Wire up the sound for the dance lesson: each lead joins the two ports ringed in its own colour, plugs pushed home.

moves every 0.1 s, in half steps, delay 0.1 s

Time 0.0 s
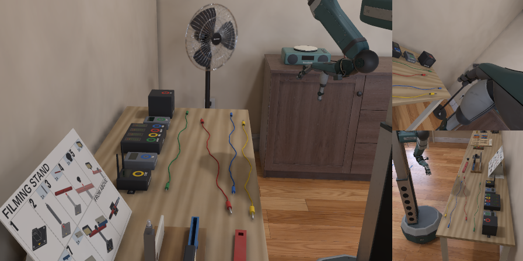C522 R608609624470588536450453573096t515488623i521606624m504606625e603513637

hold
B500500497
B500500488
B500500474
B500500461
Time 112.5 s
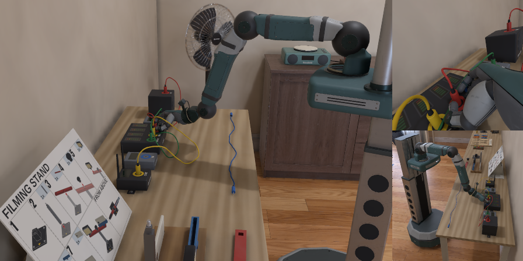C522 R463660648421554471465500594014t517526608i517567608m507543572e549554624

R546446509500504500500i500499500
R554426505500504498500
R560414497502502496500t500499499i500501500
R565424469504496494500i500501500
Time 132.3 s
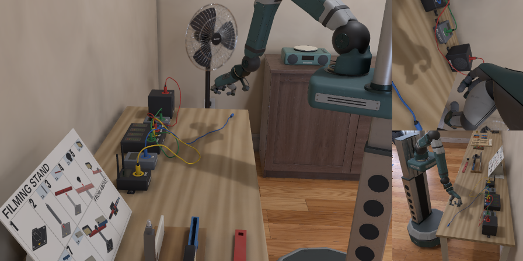C522 R537641704511583555403496524013t517527606i517567607m506544574e580514646

R544568581490520498500
R535576567492516498500
R527572550494512498500
R519558534498508500500
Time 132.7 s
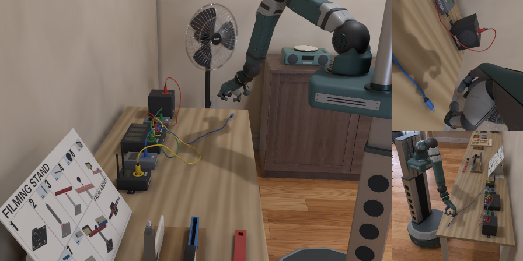C522 R546656720519586547407500538013t517527606i517567607m506544574e583526657

R510532516
hold
R500500500
hold
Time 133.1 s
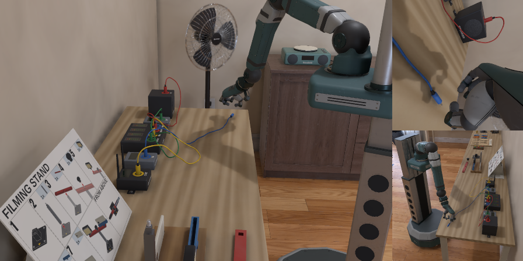C522 R548661723520586546408500540013t517527606i517567607m506544574e584533661

R500504500
R500514500
R502526502
R502538504
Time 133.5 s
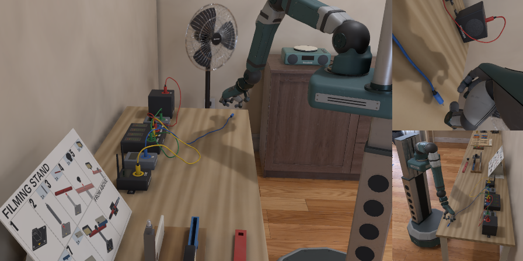C522 R548663723520586546408500540013t517527606i517567607m506544574e584534661

R500544504
R500542502500500500500
R500536500
R500526500
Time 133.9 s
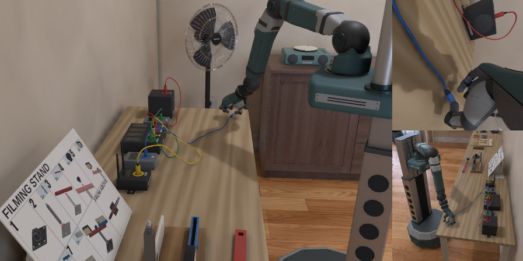C522 R548672724520586546408500540013t517527606i517567607m506544574e583542663

R500520500
hold
hold
Rt500505500i500496501
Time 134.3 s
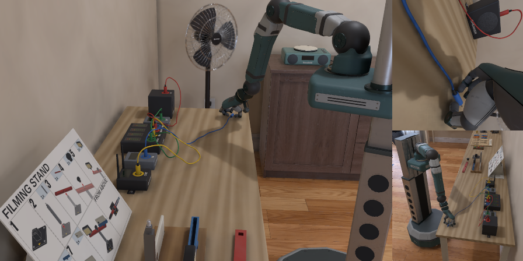C522 R548675724520586546408500540013t517527606i517567607m506544574e583546664

hold
Rt501504500i501496500
Rt501502500i501495500
hold
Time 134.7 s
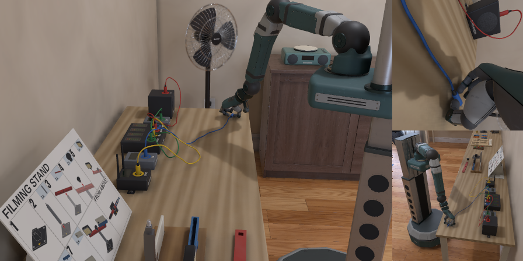C522 R548675724520586546408500540007t517531606i518563607m506544574e583546664

Rt500502500i500496500
Rt500502500i500496500
Rt500502500i500496500
Rt500503500i500496500
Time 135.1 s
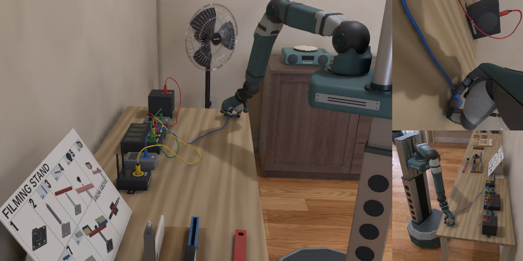C522 R548675724520586546408500540002t518534606i518559607m506544574e583546664

Rt500499500i500499500
Rt500502499i500498499m500500499
Rt501504497i501496497m500500497
Rt501505497i501495497
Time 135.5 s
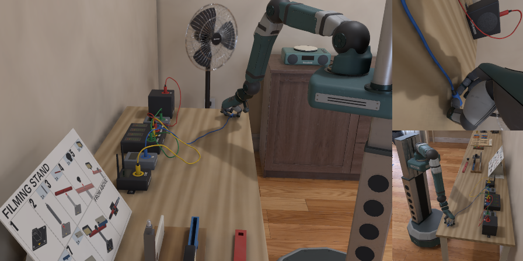C522 R548675724520586546408500540001t518534606i518558607m506544573e583546664

Rt501505498i501494498m500500497
Rm500500497
Rm500500497
Rt500506498m500500497
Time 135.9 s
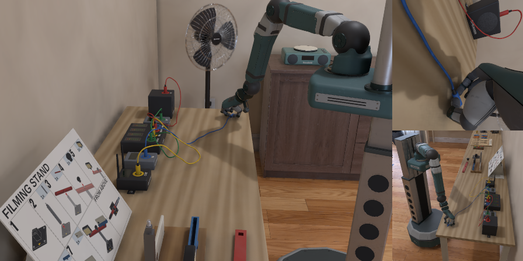C522 R548675724520586546408500540001t518535606i518557607m506544569e583546664

hold
Rt500507497i501493497m500500497
R500492500t501511494i502490494m500500497
R500480500i502489494m500500497
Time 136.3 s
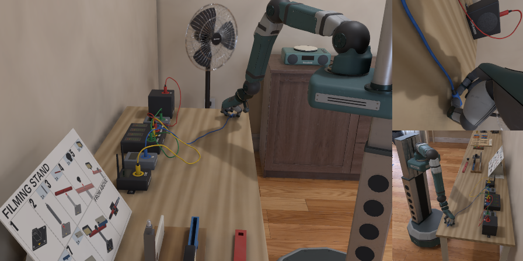C522 R548675724520586546408500540001t518535606i518557608m506544566e583546664

R496458498500502502500t501510495i502490495m500501498
R490444494498504506500t500507497i501493497m500501498
R482438488496510514500t500505498i501494497
R476438482492516520500
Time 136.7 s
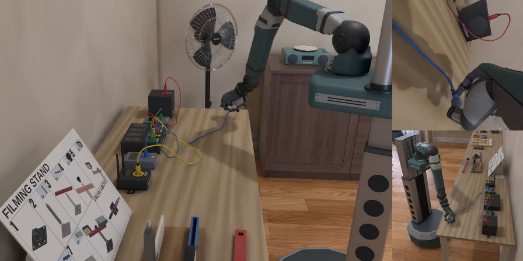C522 R547666723519587545409498542001t518535606i518557608m506545563e583539662

R470440479490520526500
R464442477489520528500
R462448475489520530500
R459450473489518530500
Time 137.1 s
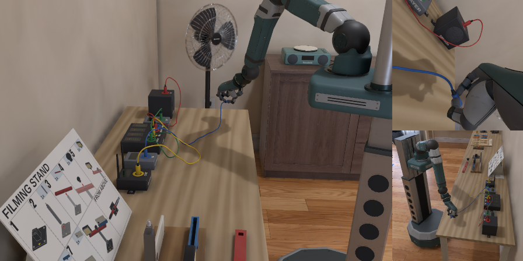C522 R539654718507593537417485554001t517534606i518557608m506545563e582529658

R457456469487518530500
R453460467487516530500
R453464465487516530500
R451470461485514530500
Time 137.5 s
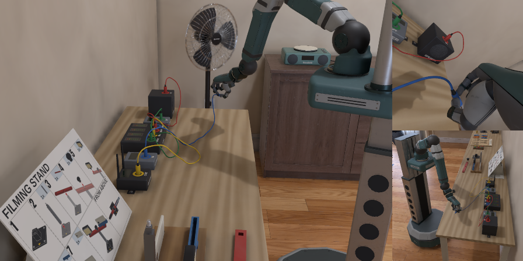C522 R530645711490595529430473566001t517534606i518557608m506545563e581522653

R449476461485514530500
R449480459483512530500
R449484457483512530500t501506497
R447488455483510530500
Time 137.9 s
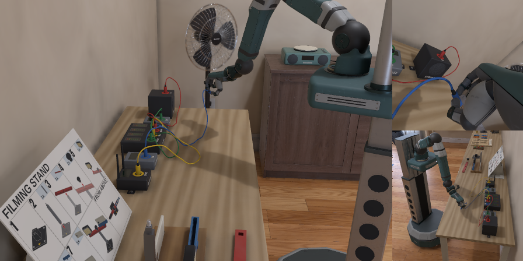C522 R519640703472594520443467575001t517534606i518557608m506545563e577520649

R447492455481510530500
R447494457481510530500t501507497i502493496
R447496457481510530500t501509496i502491495
R447496455479508530500t501507497i502493496
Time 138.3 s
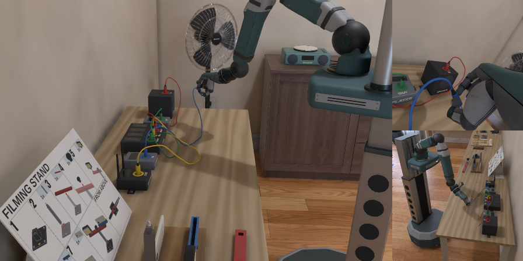C522 R508638694453588510456467584001t518535606i519557608m506545563e573521645

R447498455477508528500t501506497i501494496
R447498455477508528500t500505498
R447498455477506528500
R447498455477506528500t501506497
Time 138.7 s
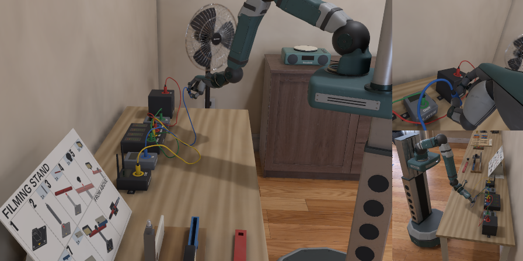C522 R496637685436577500468473591001t518535606i520557608m506545563e567524641

R445498457475506528500t501505498
R445500459473506529500
R441500461473506529500i500495497
R441502463474504526500
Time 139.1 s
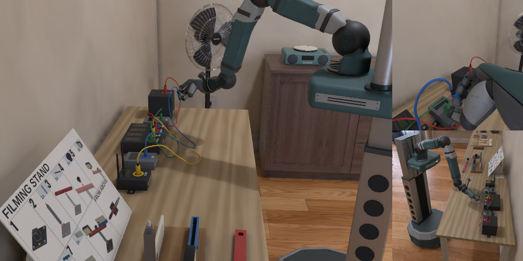C522 R484637676422562491476485596001t518535607i520557608m506545563e562528637

R439504469474504524500
R437506473476504522500
R442506481482500516500
R450506489
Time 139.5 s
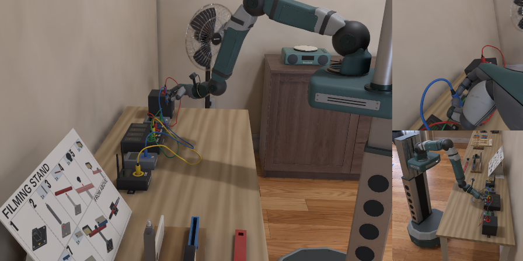C522 R471637670413545483480498598001t518534607i519557608m506545563e557535633

R472502495498498502500t501506497i501494497
R490500498i501495497
hold
hold
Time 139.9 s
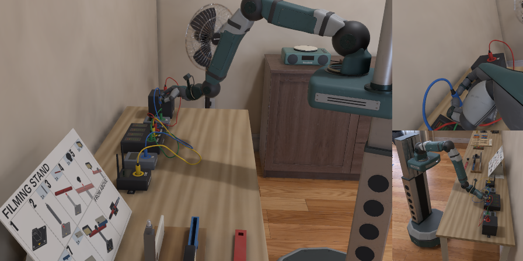C522 R466637669412543482479500598001t518535607i519557608m506545563e555539632

hold
hold
R496504490500498500500
R492510480500496500500
R487518468500494500500
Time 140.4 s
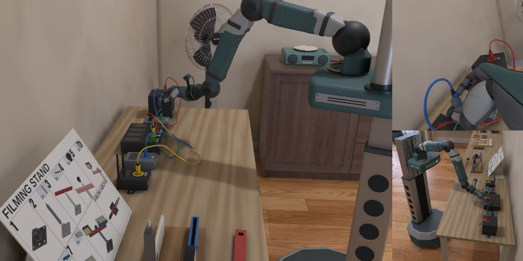C522 R465638667412544481479500598001t518535607i519557608m506545563e555539632

R485528464500494502500
R487542468
R494554480498496502500
R498554490
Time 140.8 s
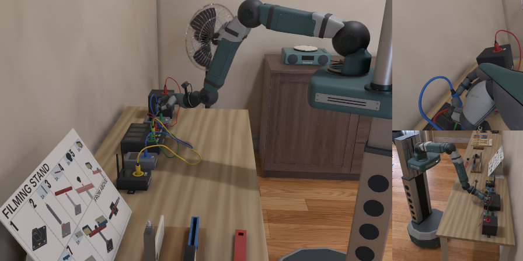C522 R463645661412543478475500597001t518535607i519557608m506545563e552545629

R500548496
R500536498500500500500
R500526500
R500516500
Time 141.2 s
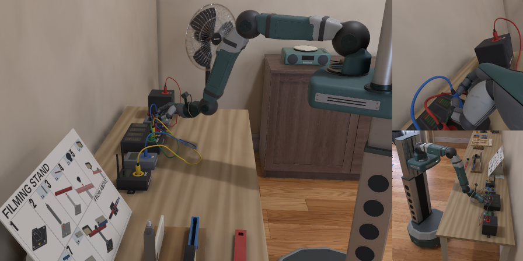C522 R462654660412542477475500597001t518535607i519557608m506545563e551554629

R502514500
R502510500
R500510500
R500508500
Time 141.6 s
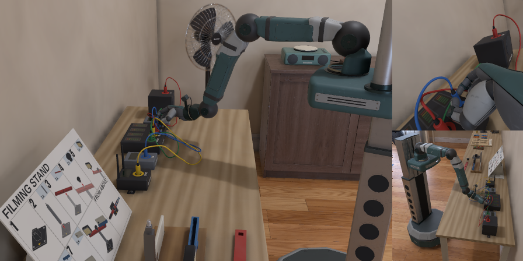C522 R463656660412542477475500597001t519535606i519557608m506545563e551557629

Rt499506497i501494497
Rt499507496i501493496
Rt499509496i501492496
Rt500510495i502491495
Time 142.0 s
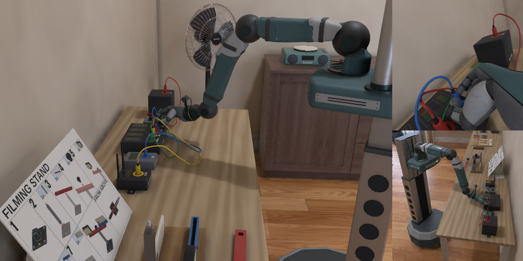C522 R462657660412542477475500597001t519535606i519557607m506545563e551558629

Rt499511494i502490494
Rt500512494i503489493
hold
hold
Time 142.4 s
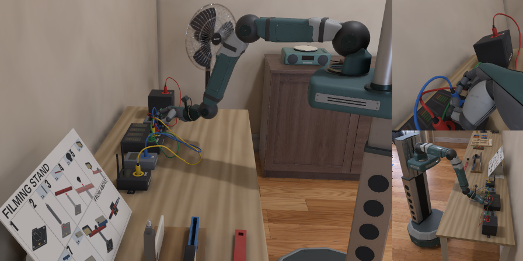C522 R463657660412542477475500597001t519534607i524555607m506545563e551558629

R500500500i494492495
hold
R500506500
R500512498
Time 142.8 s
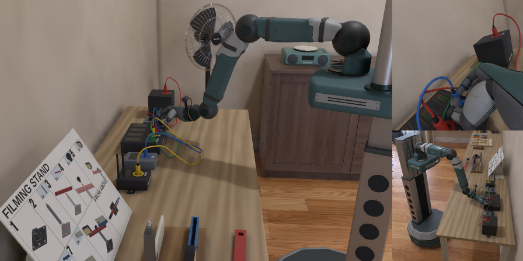C522 R463657660412542477475500597001t518535606i518557608m506545563e550558629

R502516498
R500516498
Rt500512493i502488493
R502512498
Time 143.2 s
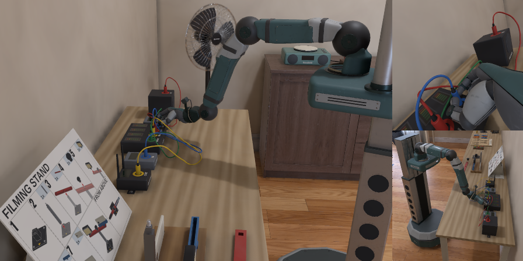C522 R462659660412542477475500597000t520535606i519557608m506545563e550560629

hold
Ri495491495
hold
hold
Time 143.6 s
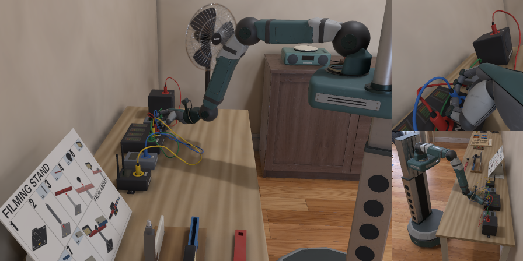C522 R463659659412542477474500597000t520535606i523555608m506545563e550560629

Rt500513494i499489493
hold
R502506500
R500506502t500519489i496486491
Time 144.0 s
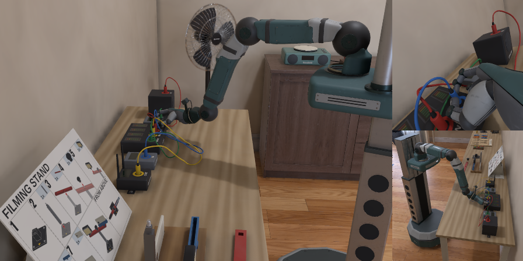C522 R463659659412542477474500597000t520534606i526554607m506545563e550560629

R500510500t501523486i496484489
R500516500i498483487
R502526498t502523486i502480485
R504528496500500498500i504479484
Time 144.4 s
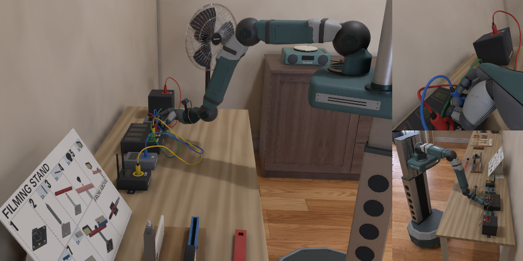C522 R462660660412542477475499597000t520536606i519556609m506545563e550561629

hold
hold
R504514498
R502508498
R502504500t500516490i503486489m500500503
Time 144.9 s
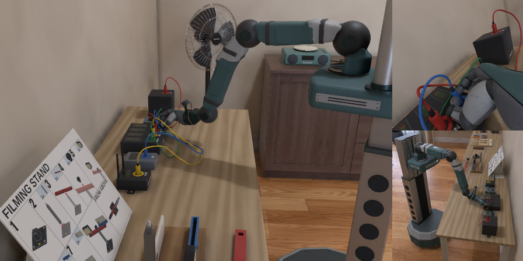C522 R462660660412542477474499597000t520536606i519556609m506545563e550562629

R502502500t499504498i500499496m500499506
R502500500t498494501i499508499m500499510
Rt498492502i499509500
R510494504t498491502i499509500m500500505
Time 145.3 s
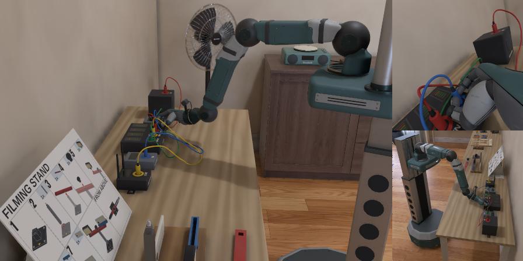C522 R462660659412542477474499597001t519535606i518559607m506543569e550561629

R522484506500502500500t499496500i499504500
R536470507500504500500t500499499i500501500m500500501
R542458507500504500500t500501499i500499500
R542446507504502498500
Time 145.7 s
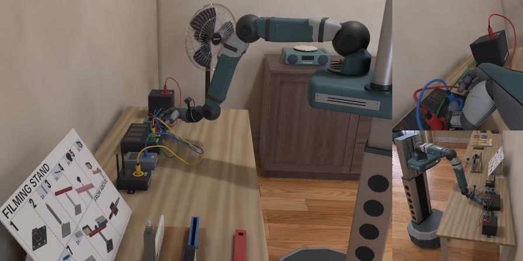C522 R467657661412542478476500597012t517528607i517567607m506543574e551556630

R540440505512500494500i500499500
R536440501520494488500
R534440497528490483500
R534442493530488479500
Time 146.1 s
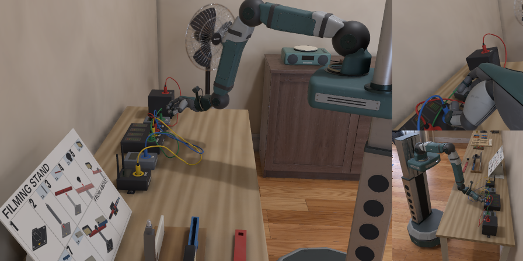C522 R475646662414548482475493597011t517528606i517566607m506543574e554542631

R538444489532488479500
R542448485532486479500
R542452481532486481500
R542454477530486481500
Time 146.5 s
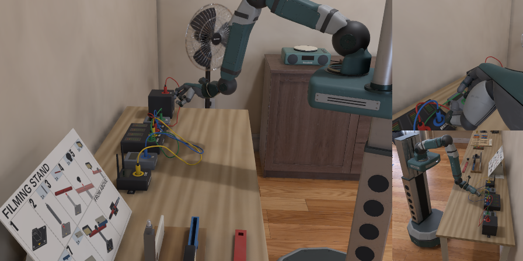C522 R484635660424563487465477591011t517528606i517566607m506543574e559527630

R544458475530486481500
R540464477526486482500
R532472481520488486500
R516484488512494492500
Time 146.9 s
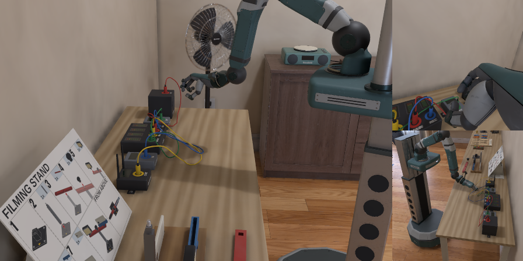C522 R493627656434575494453464580011t517528606i517566607m506543574e564514627

R504494494
R500500498
hold
hold
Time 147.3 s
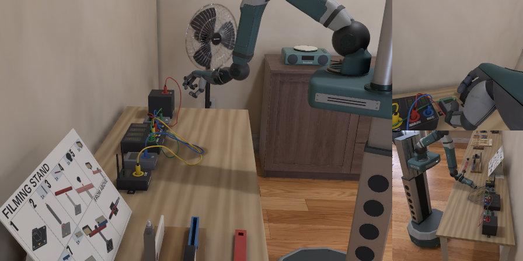C522 R495625655437578496449462577011t517528606i517566607m506543574e566511626

hold
hold
hold
R500500500500500500500
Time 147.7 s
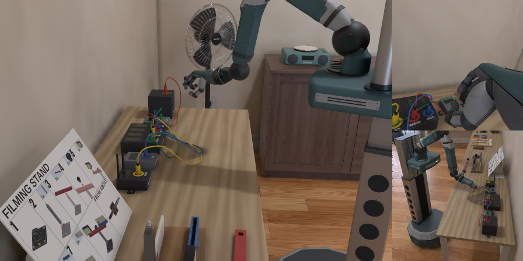C522 R495625655437578496449462577011t517528606i517566607m506543574e566511626

hold
hold
hold
hold
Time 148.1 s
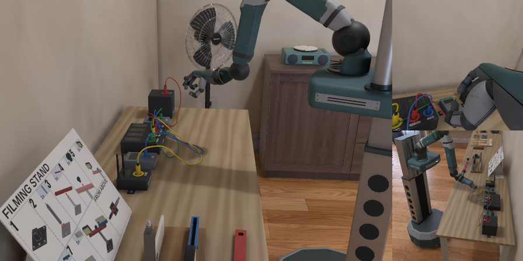C522 R495625655437578496449462577011t517528606i517566607m506543574e566511626

done
